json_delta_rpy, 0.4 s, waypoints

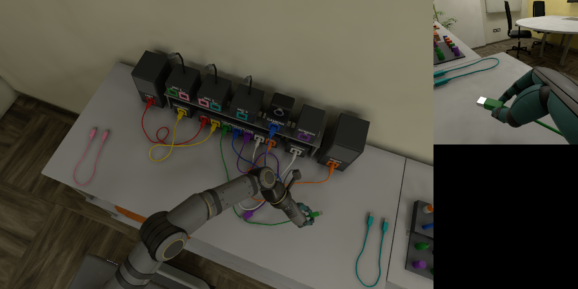R 524 -411 53, 39 -59 -70, -84 -55 0, 3, tips 13 28 104, 13 49 105, 6 37 53. Base. Camera 233 -233 1000, 39 17 -91, 37 -93 -1

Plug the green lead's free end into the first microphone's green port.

{"arm": {"position": {"x": -44.9, "y": 45.3, "z": 69.4}, "rotation": {"roll": -0.2, "pitch": -0.1, "yaw": 17.5}, "grip": 0.00, "thumb": {"thumb_x": 2.0, "thumb_y": 22.0, "thumb_z": -8.9}, "index": {"index_x": 4.0, "index_y": -21.1, "index_z": -10.0}, "middle": {"middle_x": 0.0, "middle_y": 0.1, "middle_z": -0.5}}, "base": {"forward": 0.1, "left": 0.0, "turn_left": 0.0}}
